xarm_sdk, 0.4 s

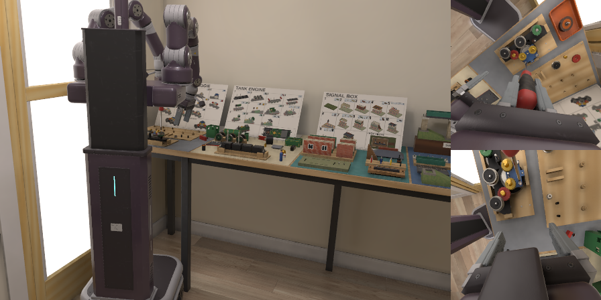R 368 -147 113, 9 29 -95, 96 -28 0, 94. L 408 -33 206, -1 1 -100, 88 48 0, 30. Base. Camera -1618 -545 507, 96 8 -26, 9 -100 3
right.set_servo_cartesian([367.7, -147.0, 112.9, 179.8, -17.6, 73.5])
right.set_gripper_position(849)
left.set_servo_cartesian([408.3, -32.9, 206.2, -179.9, -0.4, 118.5])
left.set_gripper_position(270)
base.move(0.0, 0.0, 0.0)

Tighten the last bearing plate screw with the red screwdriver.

right.set_servo_cartesian([367.8, -147.0, 112.8, 179.8, -17.6, 73.5])
right.set_gripper_position(850)
left.set_servo_cartesian([409.5, -32.6, 206.2, -180.2, -0.5, 172.8])
left.set_gripper_position(186)
